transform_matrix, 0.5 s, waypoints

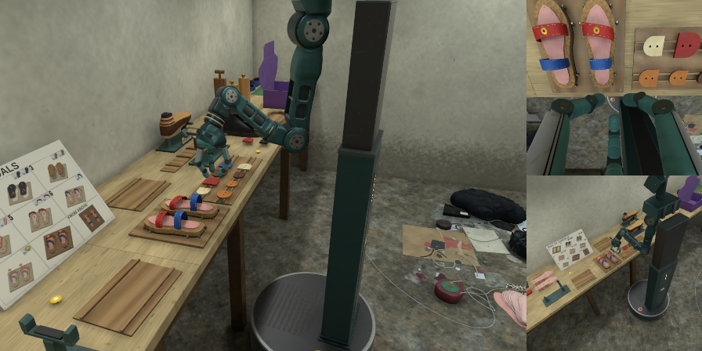R 314 211 956, 1 1 -100, -41 -91 -1, 32, tips 0 -25 153, 21 12 153, -21 12 152. Base. Camera -243 1150 1465, 34 -83 -44, -93 -38 0
matrix: 0.912 -0.409 0.007 0.314 -0.409 -0.912 0.008 0.211 0.003 -0.010 -1.000 0.956; gripper: 0.032; thumb: 0.000 -0.025 0.153; index: 0.021 0.012 0.153; middle: -0.021 0.012 0.152
base: 0.000 0.000 0.000

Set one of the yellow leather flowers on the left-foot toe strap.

matrix: 0.882 -0.471 0.001 0.330 -0.471 -0.882 0.004 0.022 -0.001 -0.004 -1.000 0.940; gripper: 0.041; thumb: 0.000 -0.029 0.153; index: 0.025 0.015 0.152; middle: -0.025 0.015 0.153
